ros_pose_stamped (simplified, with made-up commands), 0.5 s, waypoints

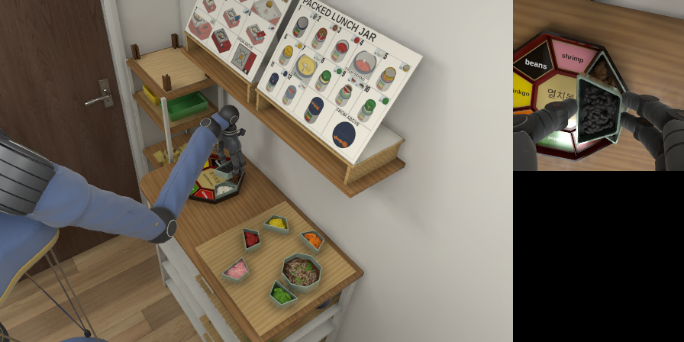R 891 -268 115, 0 0 -100, -32 -95 0, 54, tips 0 -38 176, 15 38 178, -15 38 178. Base. Camera -258 -966 1369, 65 32 -69, 48 -88 4
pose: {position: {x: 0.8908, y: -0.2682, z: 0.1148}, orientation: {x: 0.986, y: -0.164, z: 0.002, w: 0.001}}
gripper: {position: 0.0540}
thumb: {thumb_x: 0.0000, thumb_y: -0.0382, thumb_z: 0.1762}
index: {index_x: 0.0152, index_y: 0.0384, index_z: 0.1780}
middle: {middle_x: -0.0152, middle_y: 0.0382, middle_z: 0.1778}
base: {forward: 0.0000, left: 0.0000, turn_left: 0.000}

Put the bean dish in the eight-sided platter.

pose: {position: {x: 0.9522, y: -0.1951, z: 0.1157}, orientation: {x: 0.881, y: -0.473, z: 0.003, w: -0.001}}
gripper: {position: 0.0385}
thumb: {thumb_x: 0.0000, thumb_y: -0.0221, thumb_z: 0.1723}
index: {index_x: 0.0152, index_y: 0.0263, index_z: 0.1750}
middle: {middle_x: -0.0152, middle_y: 0.0252, middle_z: 0.1748}
